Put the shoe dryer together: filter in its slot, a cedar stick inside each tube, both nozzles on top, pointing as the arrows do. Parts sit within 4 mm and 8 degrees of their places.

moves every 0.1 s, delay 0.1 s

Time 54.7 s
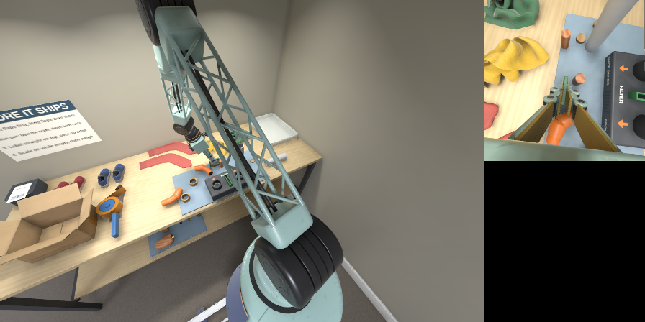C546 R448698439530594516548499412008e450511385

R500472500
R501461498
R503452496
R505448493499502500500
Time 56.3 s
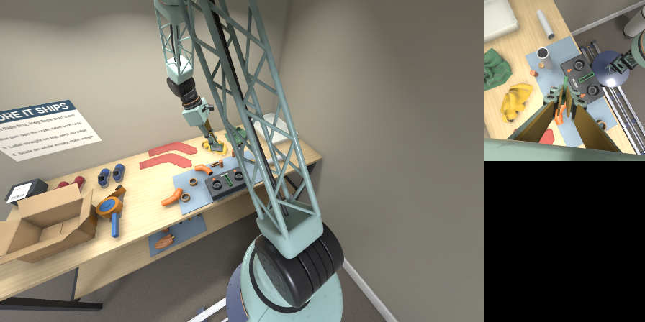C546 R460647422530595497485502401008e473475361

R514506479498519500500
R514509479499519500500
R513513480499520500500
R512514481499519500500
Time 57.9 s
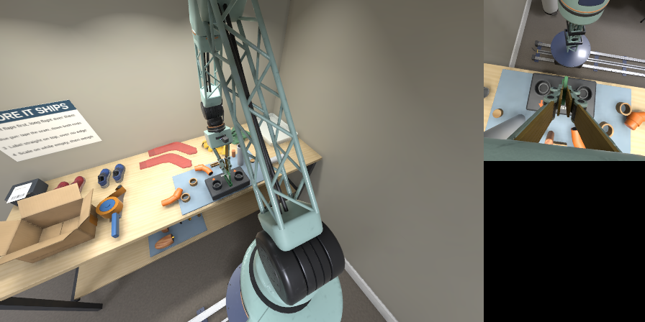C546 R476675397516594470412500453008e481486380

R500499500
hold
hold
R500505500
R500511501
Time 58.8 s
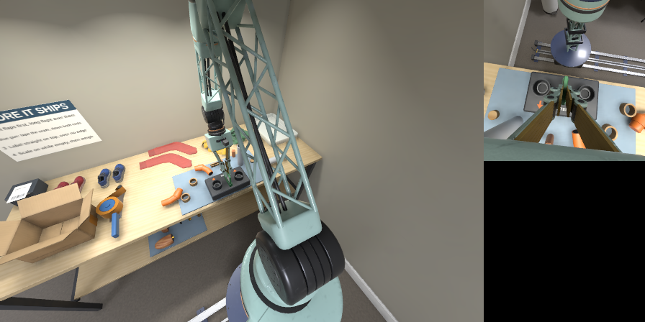C546 R476680397516594470412500453008e479491384

R500516500
R500515500
R500508500
R500502500
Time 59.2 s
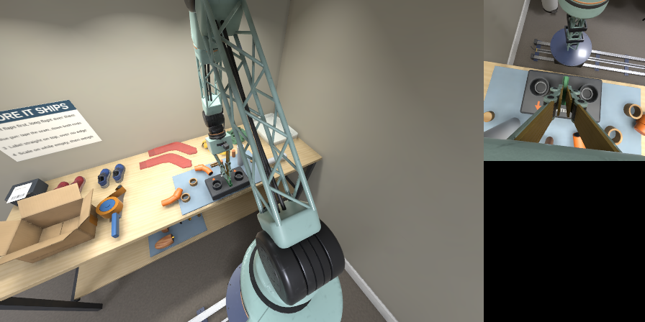C546 R476685397516594470412500453008e478495387

R500501500
hold
hold
R500500500500500500500
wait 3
R500500500500500500521
hold
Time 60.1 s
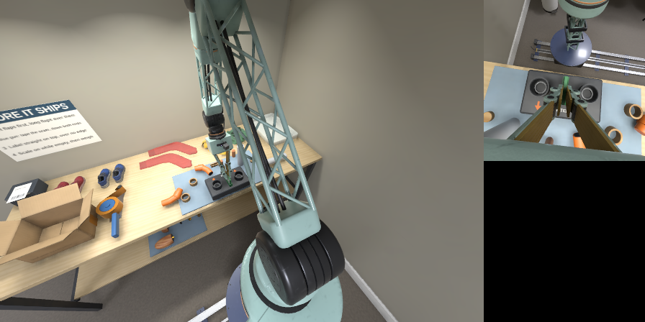C546 R476685397516594470412500453008e478495387

hold
hold
hold
hold
R500498501
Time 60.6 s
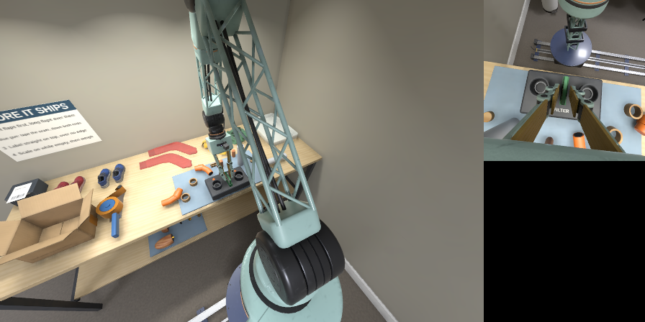C546 R476685397516594470412500453029e478495387

R498493502
R497486505
R495475509
R492469517
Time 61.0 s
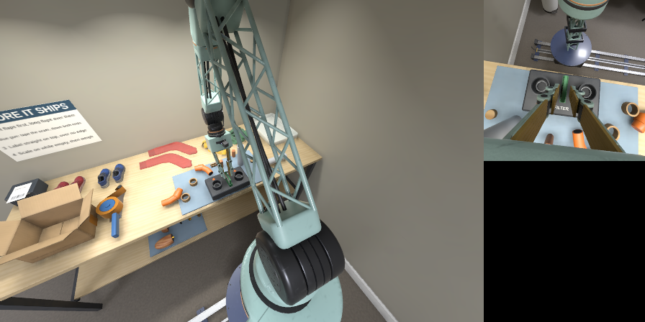C546 R475681398516594470412500453029e478493385

R488474529
R484487540499500500523
R482501549498500499500
R482509552
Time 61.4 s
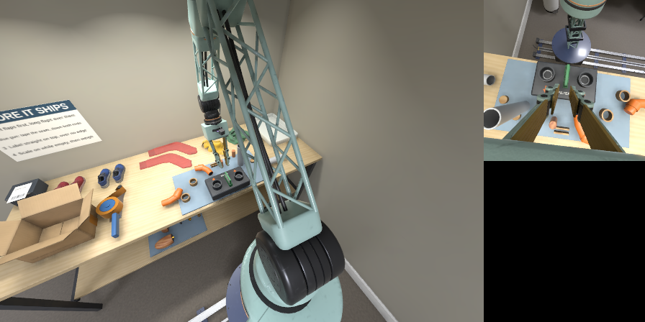C546 R469672411516594469412500453032e480489382

R481516554499500499500
R482519551
R484520545500500500500
R488519535
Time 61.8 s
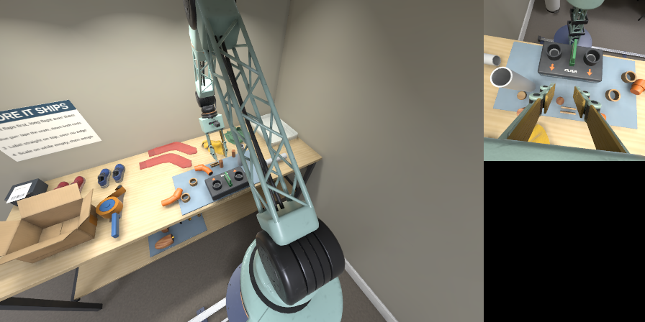C546 R461679435518592466412500453052e475508396

R493517522
R496513511
R499507503
hold
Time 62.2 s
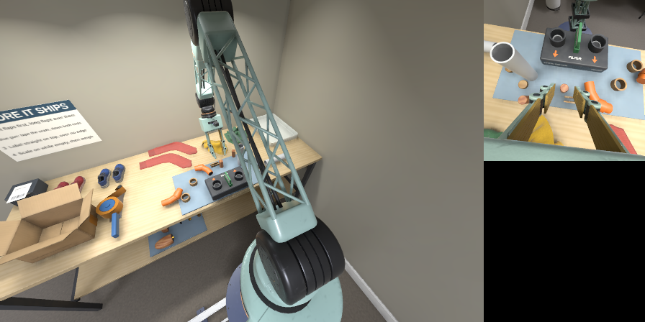C546 R459684441518592466412500453052e474514401

hold
hold
R500507499
R502514496
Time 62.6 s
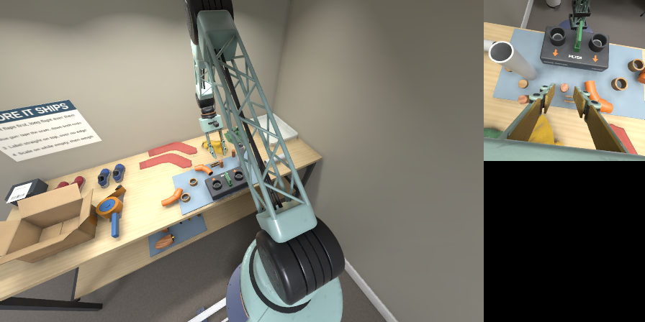C546 R459684441517593467412500453052e474513400

R504524492
R505528490
R504524491
R503516494
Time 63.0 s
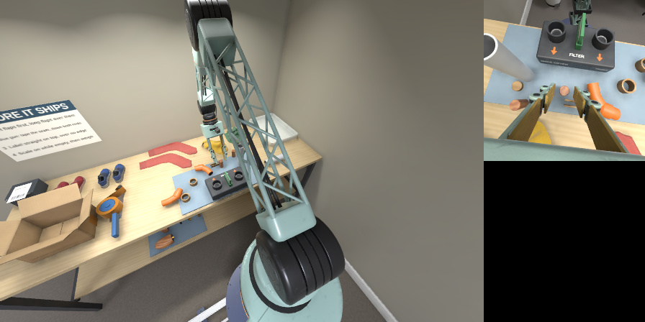C546 R461694437518593467412500453052e473518403

R502506498
R501502499
hold
R500500500500500500460
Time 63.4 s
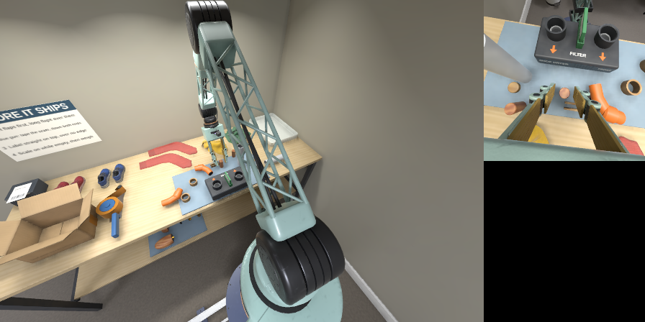C546 R462697436517593467412500453052e472520404

R500500500500500500460
R500500500500500500460
R500500500500500500460
R499500500500500500462
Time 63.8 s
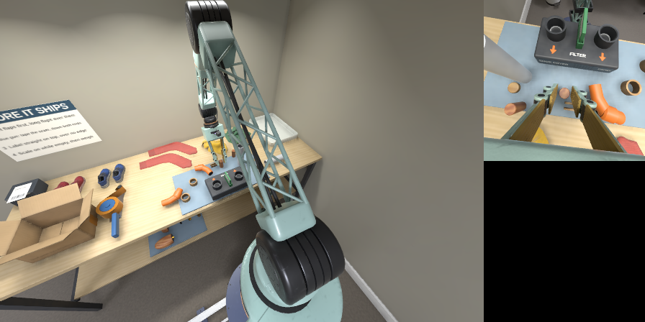C546 R462697436517593467412500453030e472520404

hold
hold
hold
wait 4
R501495500
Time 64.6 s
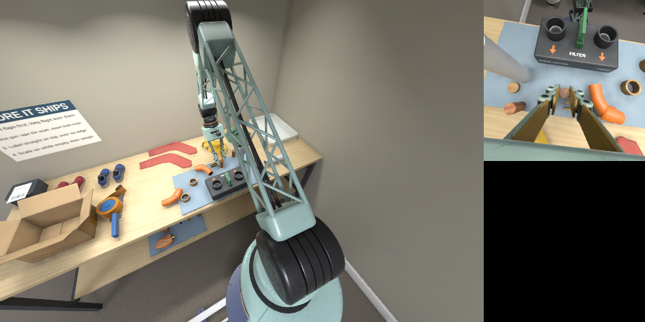C546 R461697436517593467412500453026e472520404

R500488499
R500478495
R500470489
R500464479
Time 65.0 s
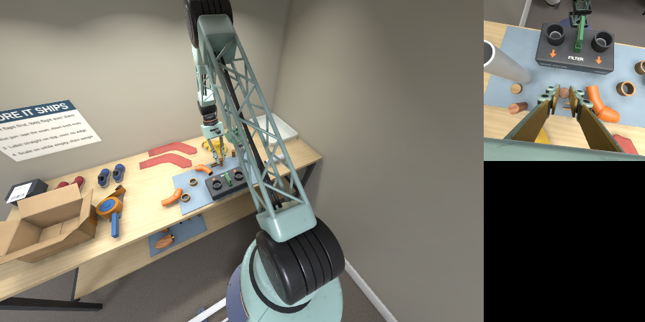C546 R462691435517593468412500453026e473516401

R499462469
R499466462
R499472457
R498481453
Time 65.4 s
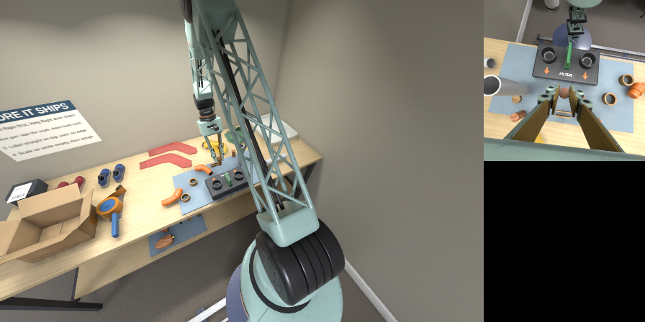C546 R461675419517594469412500453026e474496387

R498487450
R499493449
R499497450
R499501456
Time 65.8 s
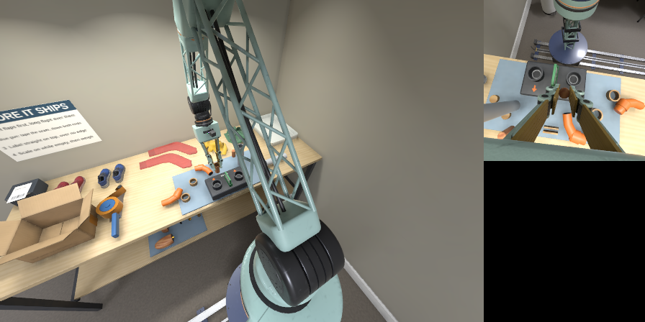C546 R461671401517593469412501453026e473489379

R499503464
R499505476
R500506487
R500504495
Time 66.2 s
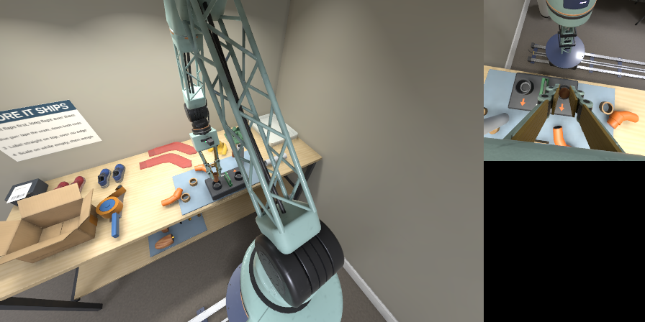C546 R460672388518593468412500453026e470485373

hold
R500500500
hold
hold
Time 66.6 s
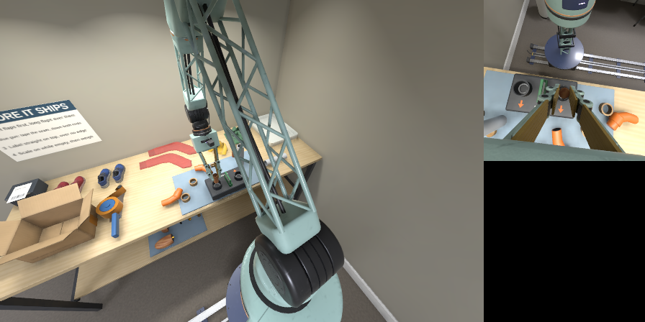C546 R461673387517593467412500453026e470486374

hold
R500505500
R500511500
R500517500
R500519500
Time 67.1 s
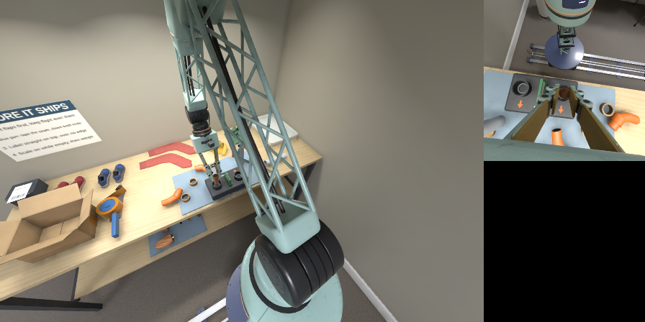C546 R461675387517593467412500453026e469488375

R500518500501500500500
R500514500
R500510499
R500508500
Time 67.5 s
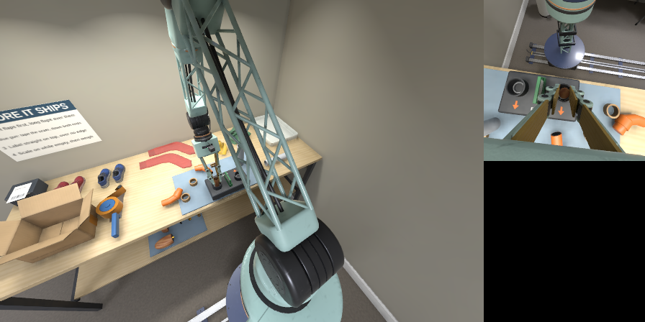C546 R461682387518593467412500453026e466493379

R500505500
hold
R500501500
hold
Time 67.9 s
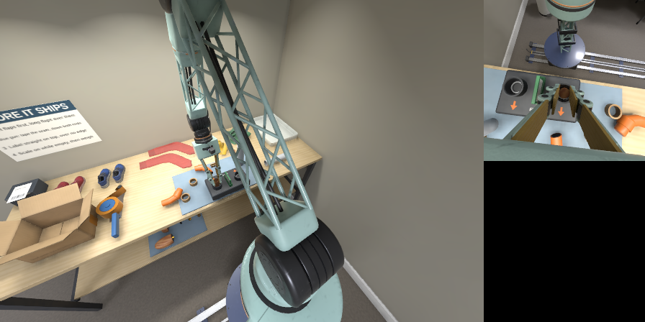C546 R460684387518593467412500453026e465494380

R500500500
hold
hold
hold
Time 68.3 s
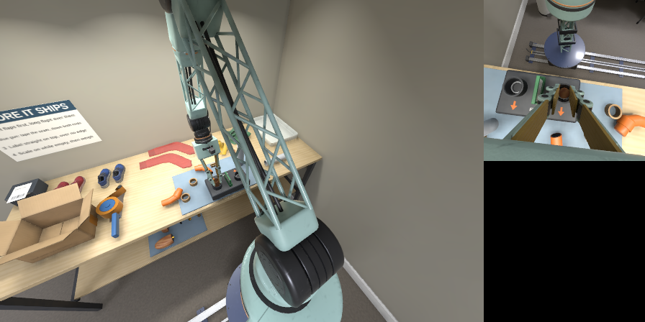C546 R461684387518593468412500453026e465494380

R500500500500500500522
hold
hold
hold
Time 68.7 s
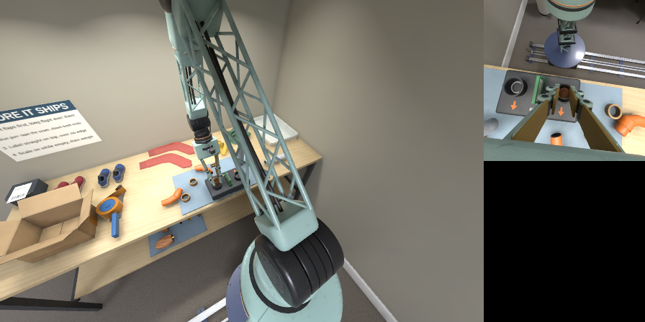C546 R461684387518593468412500453026e466494380

hold
hold
hold
R499496502
R498490504
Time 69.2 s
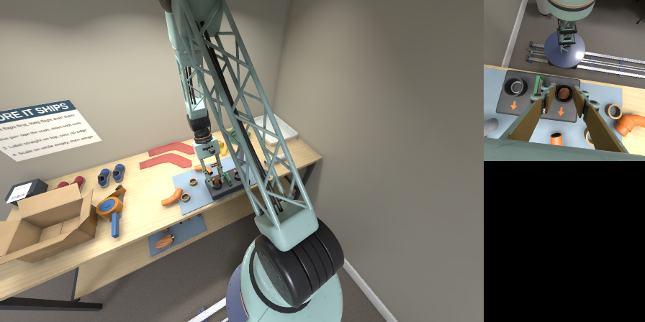C546 R461684387518593468412500453048e466494380

R497479509
R495470515
R498469528499497500500
R502475540499494500504
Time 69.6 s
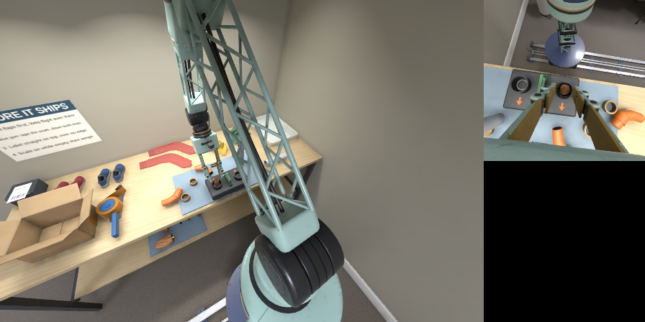C546 R459676390517593468412500453048e468489376

R506486550499491499500
R510495553500489499500
R512502555500488499500
R514506555501488499500
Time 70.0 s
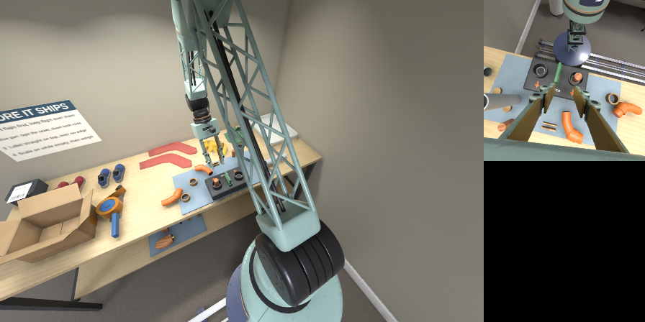C546 R461669409521593469418499443052e473490380

R514509554501487499500
R514511554502487500500
R515513554502487500500
R515513553502487499500
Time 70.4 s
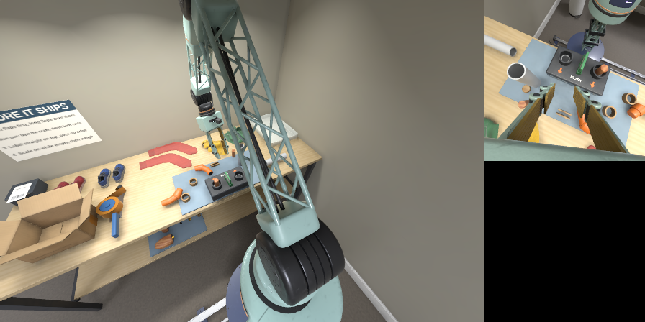C546 R467672432526592472429498430052e475500390

R515515553502488499500
R516517552502488499500
R516518546503490500500
R514518538503493500500
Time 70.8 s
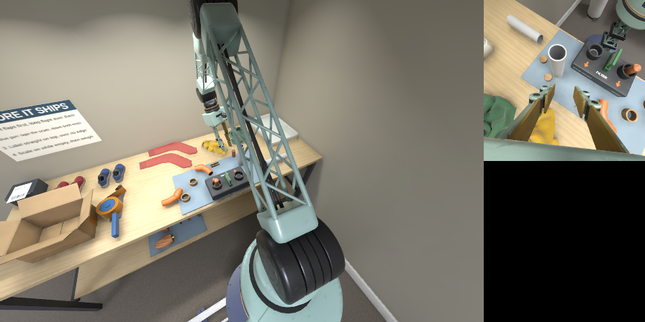C546 R473677453530592476442498419052e477511400

R511515524
R507513513
R504509505502499499500
hold
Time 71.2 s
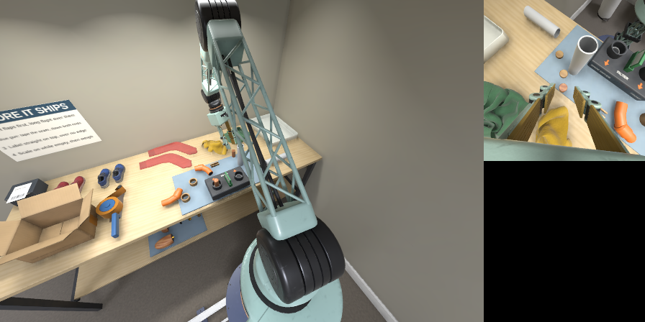C546 R477683464531593479446498416052e479519406

hold
hold
R502506498
R504513497
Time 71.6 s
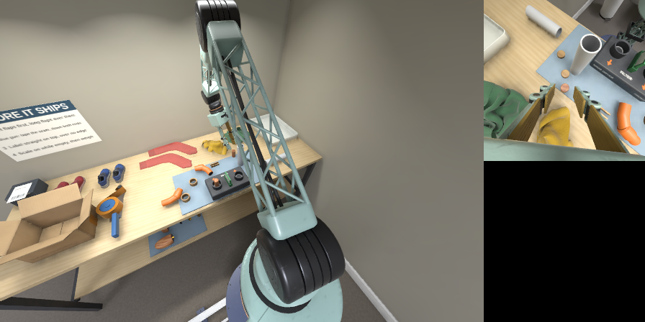C546 R478684465532593480447500415052e479520406

R507523495
R509529493
R508525494
R505516497
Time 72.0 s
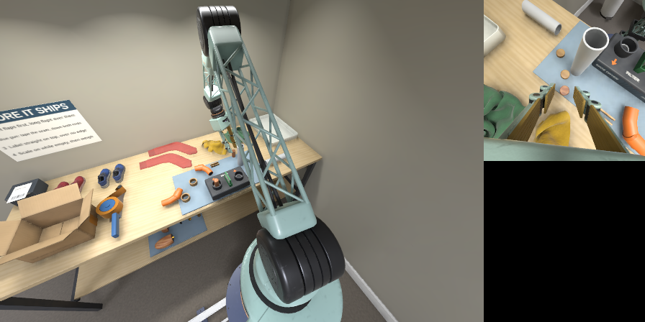C546 R481693463532593480447500415052e479524409

R502506498
R501503499
hold
R500500500501500500460
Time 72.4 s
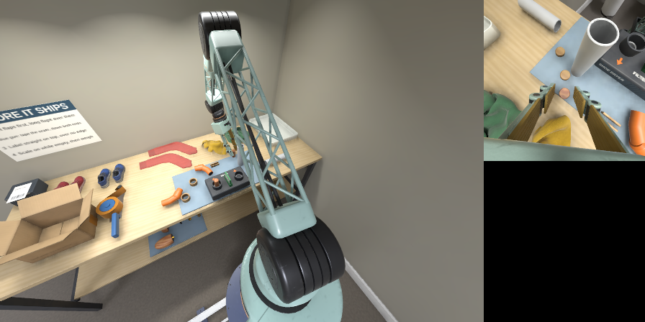C546 R482697462532593480447500415052e479526410

R500500500501500500460
R500500500500500500460
R500500501500500500460
R500500500500500500466
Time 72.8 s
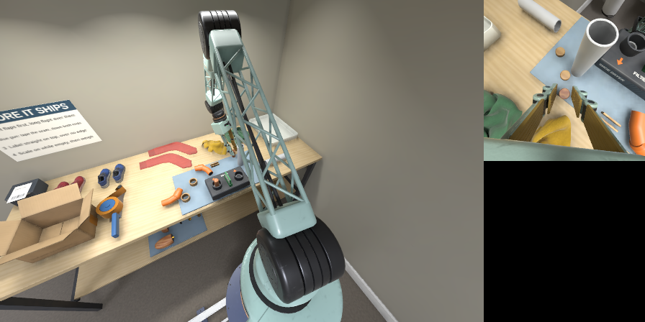C546 R482697462532593481447501415034e479525410

hold
hold
hold
R500494500
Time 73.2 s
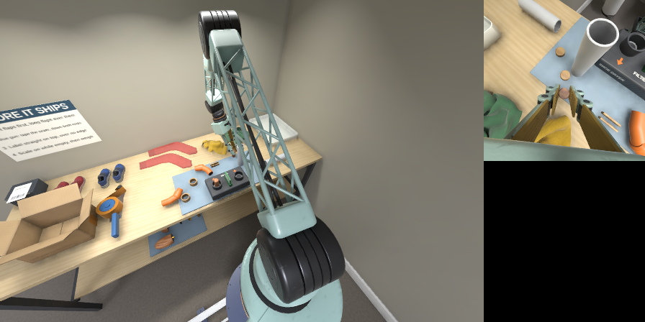C546 R482697462532593481447501415026e479525410

R499488500
R495480495
R491475489
R485469479
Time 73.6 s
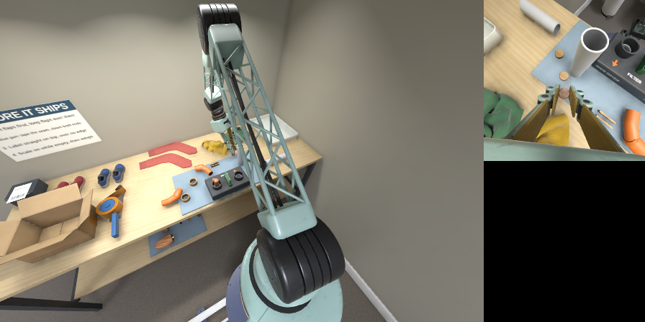C546 R481691461532593481447501415026e479522407

R482465472499500500500
R481465465
R482466462
R486469458
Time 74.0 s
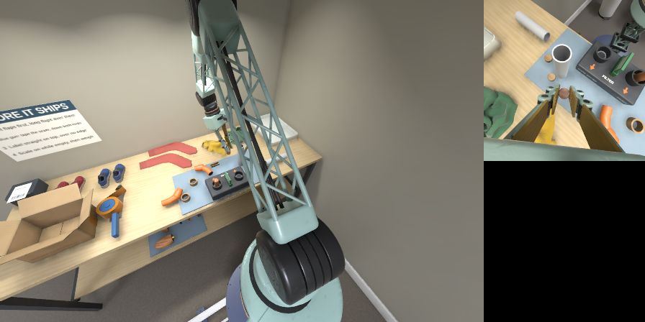C546 R474677448532593483448502415026e476508397

R491472455
R499477452
R507482451
R517489452
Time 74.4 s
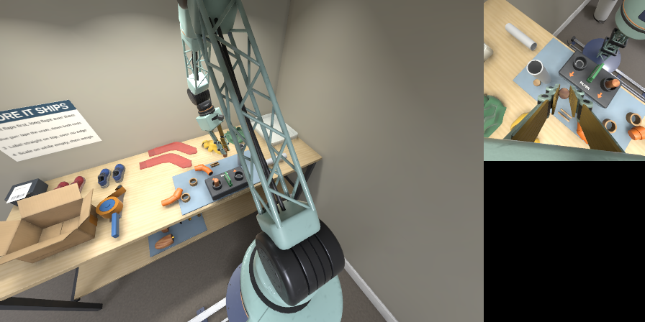C546 R471666429532593483448502415026e474493384

R525497453
R532505458
R536511464
R534515472
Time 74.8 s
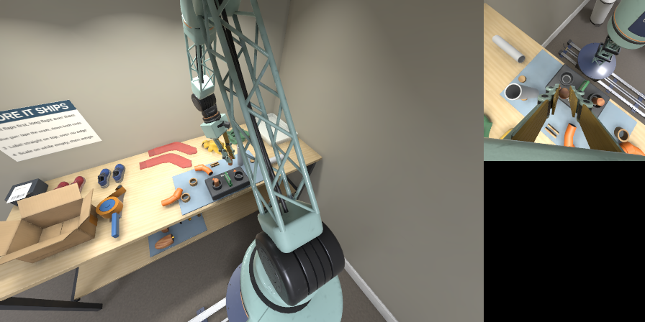C546 R482666411531593482447501415026e479483375

R529516480
R519514489
R510511495
R504506497
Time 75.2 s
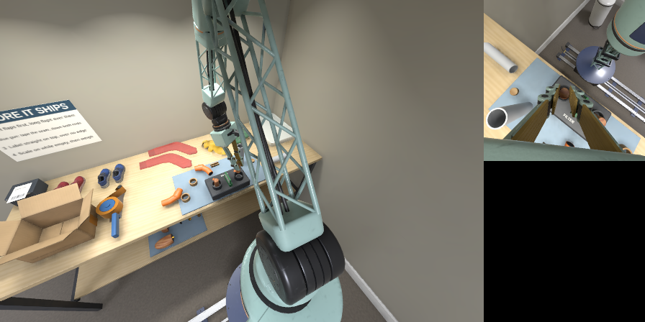C546 R492672404531593481447500415026e483484378

hold
R500500500
hold
R500501500
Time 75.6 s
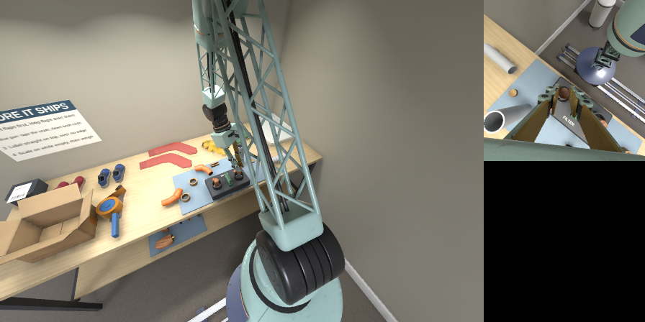C546 R493673403532593481447500415026e483485379

R500506500
R500511500
R500517501
R499519500
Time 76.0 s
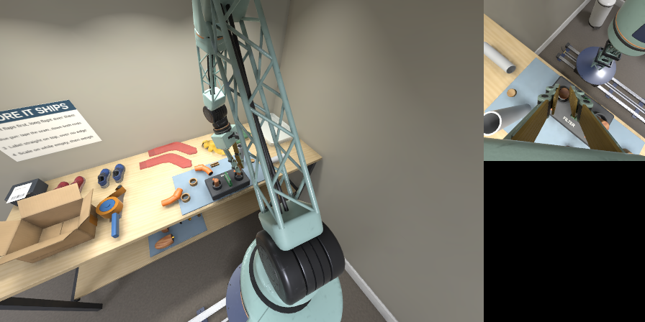C546 R493676403532593480447500415026e483486380

R499517500500500501500
R500514500
R501510500
R500509500
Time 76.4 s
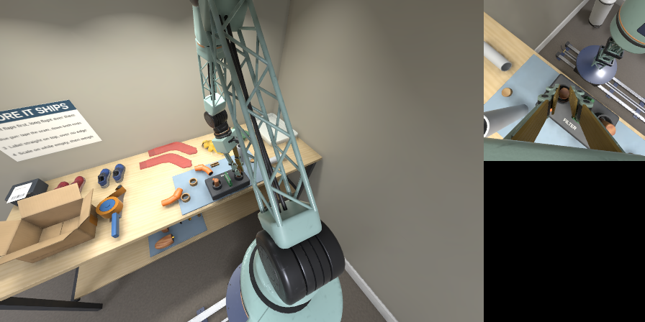C546 R493683403531593480447500415026e481492385

hold
R500501500
hold
hold
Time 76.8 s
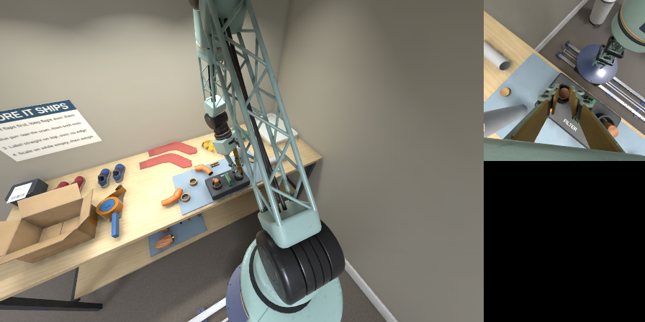C546 R493684403531593480447500415026e480493387

R500500500500500500522
hold
hold
hold
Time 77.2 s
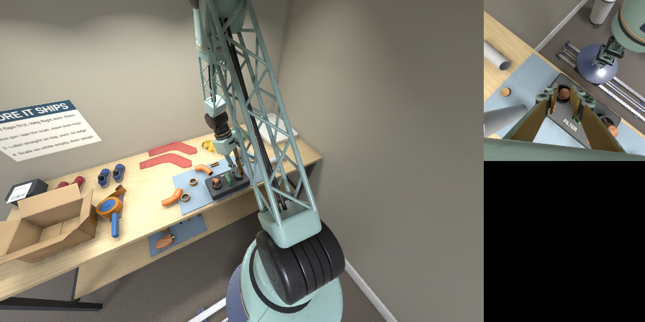C546 R493684403531593480447500415039e480493387

hold
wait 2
R498495501
R495487503
R491473507
